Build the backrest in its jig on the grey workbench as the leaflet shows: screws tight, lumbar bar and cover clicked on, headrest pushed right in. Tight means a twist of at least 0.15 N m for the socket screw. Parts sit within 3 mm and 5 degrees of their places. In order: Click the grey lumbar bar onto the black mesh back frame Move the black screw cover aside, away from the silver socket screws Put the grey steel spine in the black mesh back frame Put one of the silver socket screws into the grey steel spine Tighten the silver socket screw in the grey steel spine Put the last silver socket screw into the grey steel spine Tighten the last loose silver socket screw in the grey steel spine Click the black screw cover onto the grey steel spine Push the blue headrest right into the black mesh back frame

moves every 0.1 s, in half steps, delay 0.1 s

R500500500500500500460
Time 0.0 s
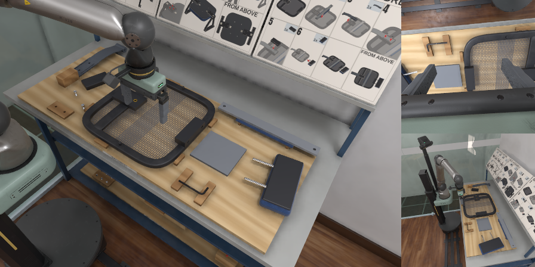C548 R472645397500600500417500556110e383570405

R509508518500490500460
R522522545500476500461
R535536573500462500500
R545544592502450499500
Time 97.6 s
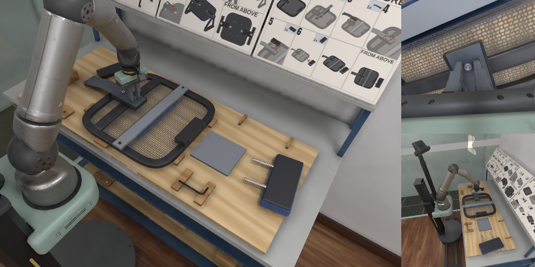C548 R447704475500600500431500427018e435581412

R500500500500390500500
R500500500500388500500e541512483
R500500500501388502500
R500500500501390502500
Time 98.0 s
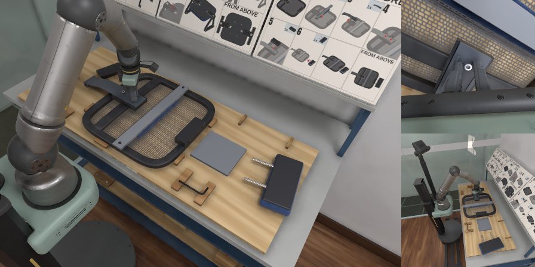C548 R447704475500600500520500402018e445584408

R500502500500390500500
R500502500500390500500
R500500500500390500500
R500500500500390500500
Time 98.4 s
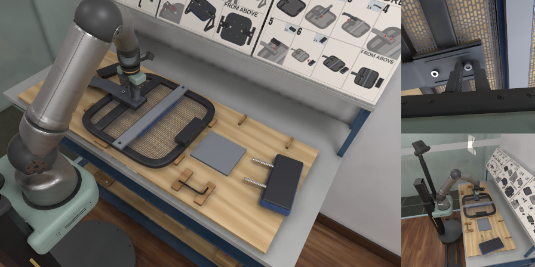C548 R447704475500600500581500441018e451587405

R499502498500394500500e560538478
R500502500500424500500e564546478
R503502501500460500482e548538486
R500502500500484500500
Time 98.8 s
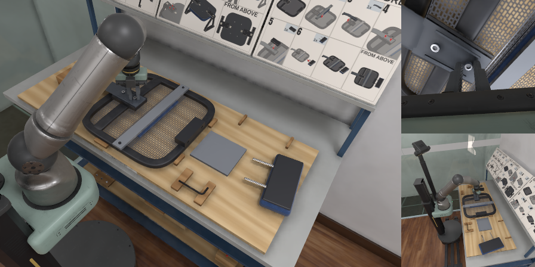C548 R447704474500600500599500511018e463595401

hold
hold
hold
hold
R500502500500548500500
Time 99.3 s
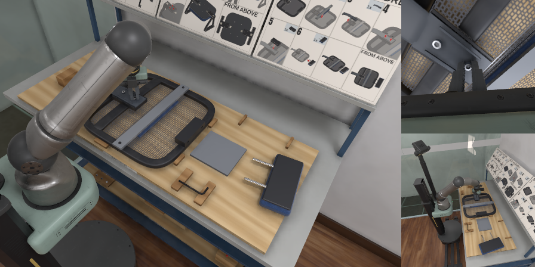C548 R447704475500600500598500518011e466597400

R500502500500596500500
R500502500500612500500
R500502500500612500500
R500502500500612500500
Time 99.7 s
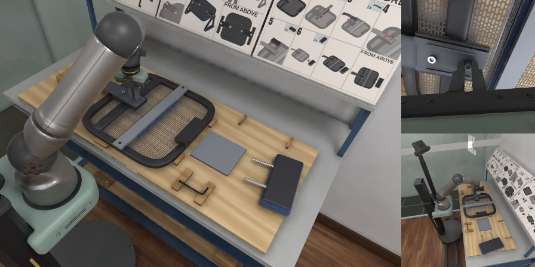C548 R447704475500600500592500462010e459592402

R500502500500612500500
R500502500500612500500
R500502500499612498500
R500502500499612498500
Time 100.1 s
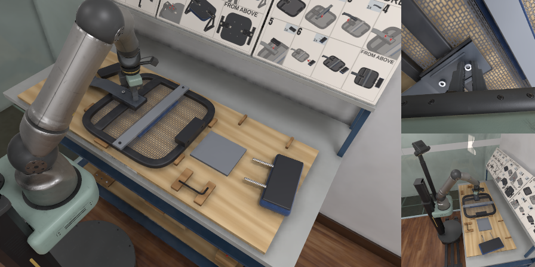C548 R447704475500600500532500405010e450586406

R500502500500612500500
R500502500500612500500
R500502500500612500500
R500502500500612500500e473492513
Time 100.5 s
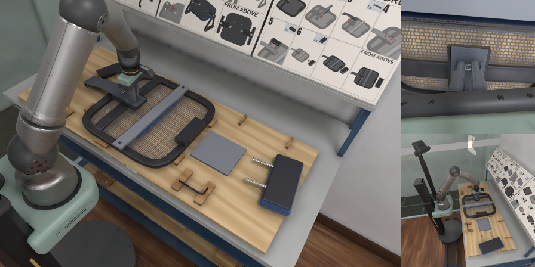C548 R447704475500600500449500414010e441583409

R500502500500612500500
R500502500498612501500
R499502498498612501500
R499502498500612500500
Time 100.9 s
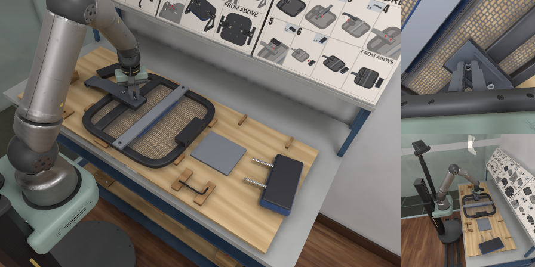C548 R447704475500600500401500483010e434581412

R499502498500610500500
R499502498500610500500
R499502498498612501500
R499502498498612501500
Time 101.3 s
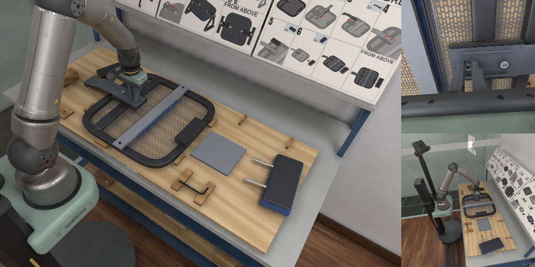C548 R447704475500600500422500563010e428580415

R499500498500612500500
R499500498500612500500
R499500498500612500500
R500500500500612500500
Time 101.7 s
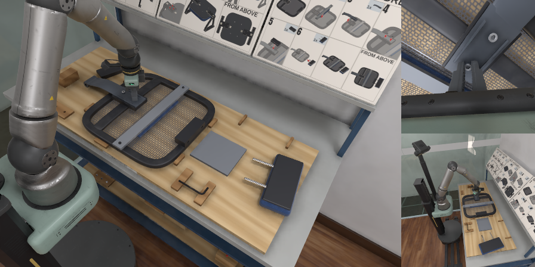C548 R447704475500600500497500600010e421580418

R500500500498612501500
R500500500500612500500e479502511
R500502500500612500500
R500502500500612500500
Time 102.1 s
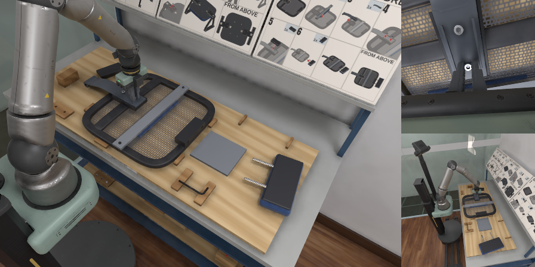C548 R447704475500600500574500568010e416580421

R500502500500612500500
R500502500500612500500
R500502500500608500500
R500502500498592501500e461512520
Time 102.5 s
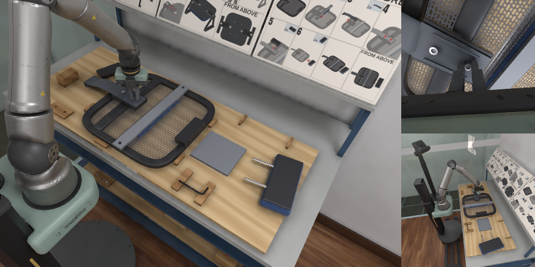C548 R447704475500600500599500489010e410581424

R500502500497576499500e448518526
R500502500499570498500e432524534
R500502500500552500500e438524533
hold
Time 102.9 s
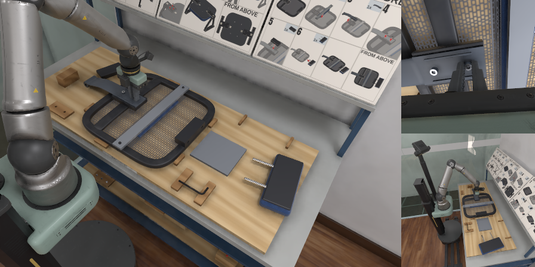C548 R447704474500600500574500433012e399584429

R500502500499506498500
hold
R500502500500500500500
hold
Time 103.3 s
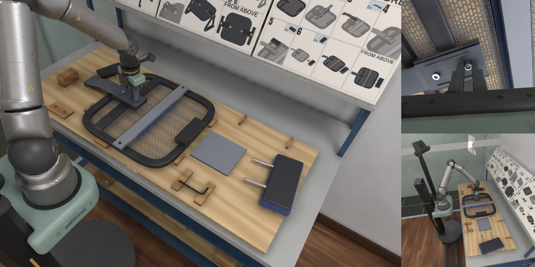C548 R447704475500600500567500426012e395586431

R500502500500500500514
R500502500500500500506
hold
R500498500
R500498500500500500540e491504504
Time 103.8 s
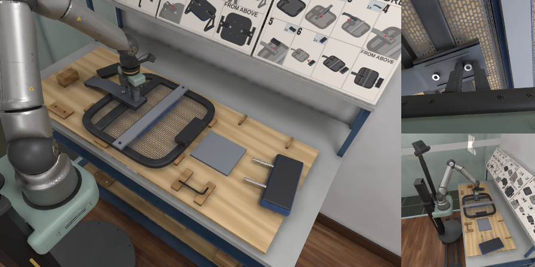C548 R447705475500600500567500426018e395586431

R499484503500496500540e481502500
R495464508500488500536e476496492
R485464524500462500500e467502497
R469482548500426500500e478510507
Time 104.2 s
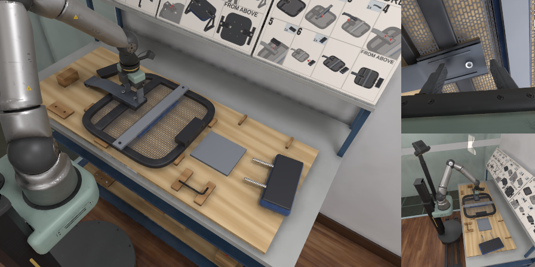C548 R447699476500600500573500432074e389586431

R460498564500402500500
R458500565500396500500
R457500566500396500500
R455498567500396500500e522506512
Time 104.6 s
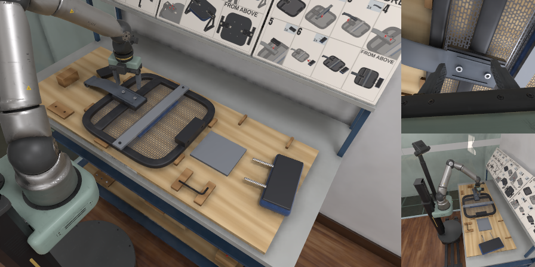C548 R439698488500600500599500488074e390588432

R457498566500396500500
R458498568501396502500
R458500568501396502500
R460500566500396500500
